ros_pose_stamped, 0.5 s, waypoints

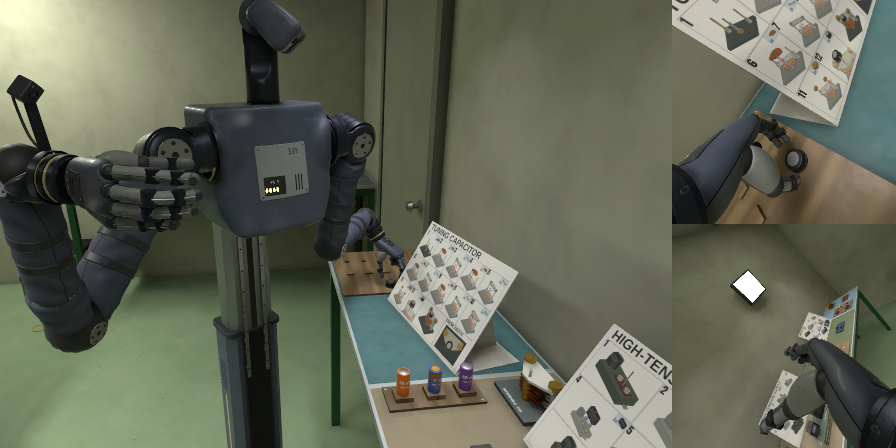R 423 -315 602, 32 95 -4, 95 -32 -1, 96, tips 15 -12 123, 21 106 124, 4 106 125, -13 107 122, -28 104 102. L -80 544 40, 0 0 -100, -87 -49 0, 49, tips 15 -14 124, 24 -79 125, 6 -79 125, -10 -40 66, -21 -39 60. Base. Camera 939 -495 711, -75 58 -32, 62 79 0
right_pose: {position: {x: 0.4230, y: -0.3153, z: 0.6018}, orientation: {x: -0.588, y: -0.415, z: -0.561, w: 0.408}}
right_gripper: {position: 0.0960}
right_thumb: {thumb_x: 0.0149, thumb_y: -0.0120, thumb_z: 0.1231}
right_index: {index_x: 0.0211, index_y: 0.1056, index_z: 0.1242}
right_middle: {middle_x: 0.0039, middle_y: 0.1063, middle_z: 0.1253}
right_ring: {ring_x: -0.0125, ring_y: 0.1067, ring_z: 0.1216}
right_little: {little_x: -0.0281, little_y: 0.1044, little_z: 0.1022}
left_pose: {position: {x: -0.0801, y: 0.5440, z: 0.0397}, orientation: {x: -0.864, y: 0.503, z: -0.002, w: 0.001}}
left_gripper: {position: 0.0494}
left_thumb: {thumb_x: 0.0153, thumb_y: -0.0145, thumb_z: 0.1244}
left_index: {index_x: 0.0240, index_y: -0.0787, index_z: 0.1250}
left_middle: {middle_x: 0.0061, middle_y: -0.0791, middle_z: 0.1251}
left_ring: {ring_x: -0.0099, ring_y: -0.0403, ring_z: 0.0661}
left_little: {little_x: -0.0215, little_y: -0.0388, little_z: 0.0598}
base: {forward: 0.0000, left: 0.0000, turn_left: 0.000}

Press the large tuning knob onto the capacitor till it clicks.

right_pose: {position: {x: 0.4233, y: -0.3152, z: 0.6018}, orientation: {x: -0.588, y: -0.415, z: -0.561, w: 0.408}}
left_pose: {position: {x: -0.0785, y: 0.5438, z: 0.0177}, orientation: {x: -0.864, y: 0.503, z: -0.002, w: 0.001}}
left_gripper: {position: 0.0493}
left_thumb: {thumb_x: 0.0152, thumb_y: -0.0144, thumb_z: 0.1244}
left_index: {index_x: 0.0240, index_y: -0.0782, index_z: 0.1250}
left_middle: {middle_x: 0.0060, middle_y: -0.0785, middle_z: 0.1251}
left_ring: {ring_x: -0.0099, ring_y: -0.0404, ring_z: 0.0662}
left_little: {little_x: -0.0214, little_y: -0.0388, little_z: 0.0596}
